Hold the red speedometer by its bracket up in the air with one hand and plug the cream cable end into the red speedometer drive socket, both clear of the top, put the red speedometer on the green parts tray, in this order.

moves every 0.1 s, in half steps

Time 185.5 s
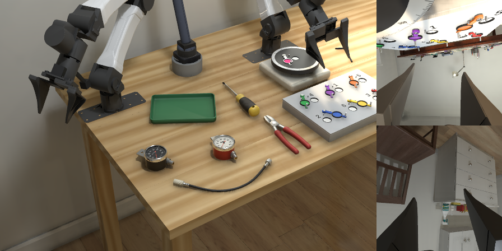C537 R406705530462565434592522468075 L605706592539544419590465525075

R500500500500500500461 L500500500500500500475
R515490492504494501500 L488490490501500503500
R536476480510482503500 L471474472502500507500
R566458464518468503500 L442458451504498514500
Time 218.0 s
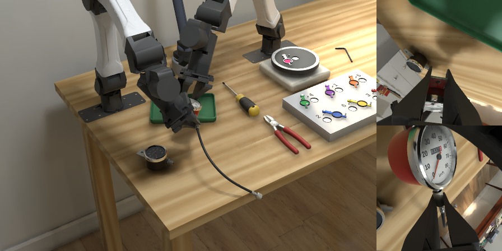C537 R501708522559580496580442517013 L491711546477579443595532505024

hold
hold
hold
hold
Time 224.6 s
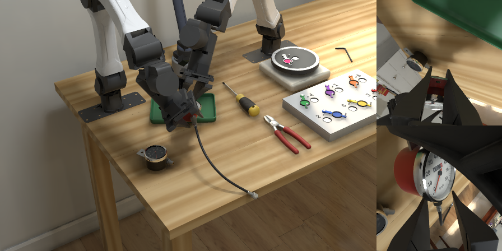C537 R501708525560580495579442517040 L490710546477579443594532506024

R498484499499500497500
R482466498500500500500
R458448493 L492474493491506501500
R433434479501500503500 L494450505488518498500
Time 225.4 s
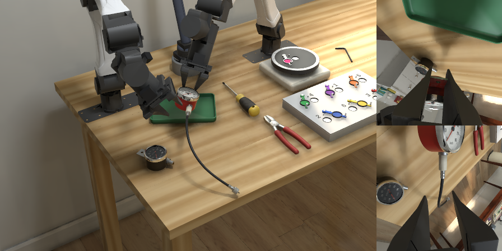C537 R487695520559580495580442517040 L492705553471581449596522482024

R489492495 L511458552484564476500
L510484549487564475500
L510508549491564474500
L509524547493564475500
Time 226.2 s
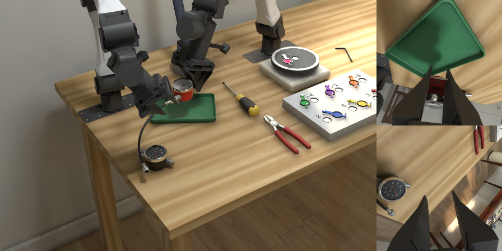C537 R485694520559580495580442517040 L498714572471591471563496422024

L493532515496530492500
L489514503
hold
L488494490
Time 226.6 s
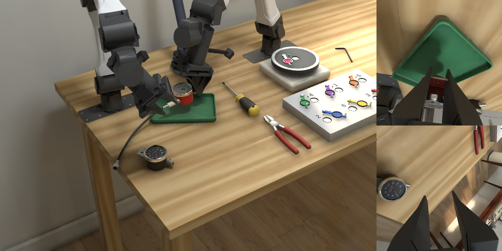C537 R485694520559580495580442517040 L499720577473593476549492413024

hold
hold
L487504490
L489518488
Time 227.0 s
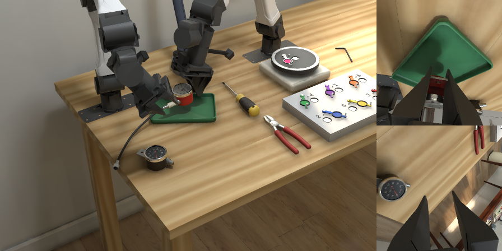C537 R485694520559580495580442517040 L499721576473593476549492413024

L486530491
L485534493
L490532493496500505500
L495528496499500504500
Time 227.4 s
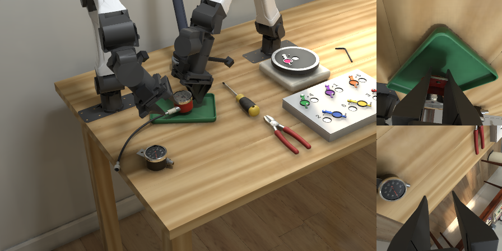C537 R485694520559580495580442517040 L499727576472593475549492413024

L497526501502500501500
L500526506
hold
hold
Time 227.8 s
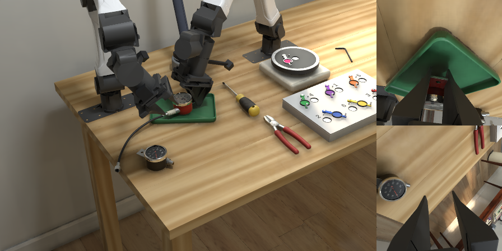C537 R485694520559580495580442517040 L499729576472593475549492413024

L500514506
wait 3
L503512505503500497527
hold
hold
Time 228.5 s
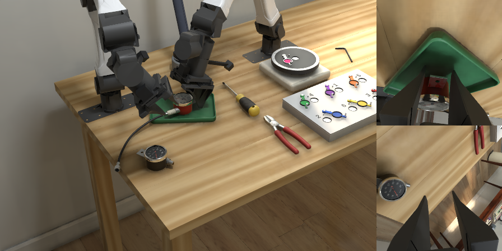C537 R485694520559580495580442517040 L498730576472593475549491413050

L502510507504500499500
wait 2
L500500506503500499500
L502480507502500501500
L506452508
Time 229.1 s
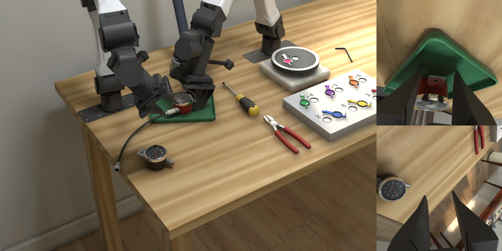C537 R485694520559580495580442517040 L499729576473593475550492414051

L507420511499502502500
L506396508
L508386507
L509394505
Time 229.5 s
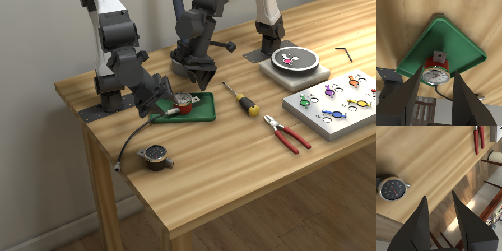C537 R485694520559580495580442517040 L501713578472593475549492413051

L513414506
L511440505
L509466505
L504482501
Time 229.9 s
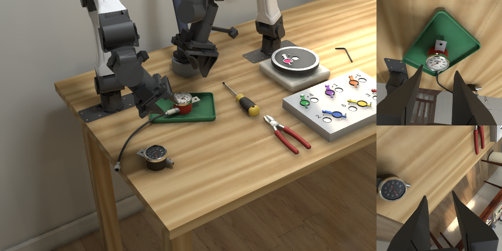C537 R485694520559580495580442517040 L502704579473593476549492413051

hold
hold
hold
hold
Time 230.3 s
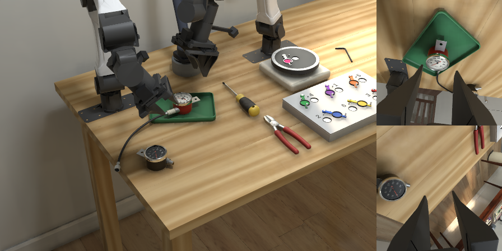C537 R485694520559580495580442517040 L502704579473593476549492413051

hold
hold
hold
hold
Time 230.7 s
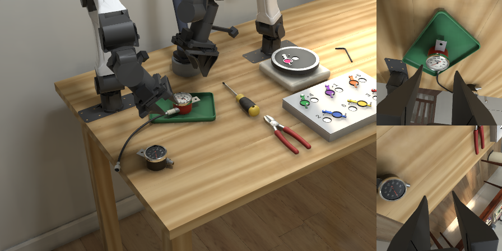C537 R485694520559580495580442517040 L502704579473593476549492413051

done
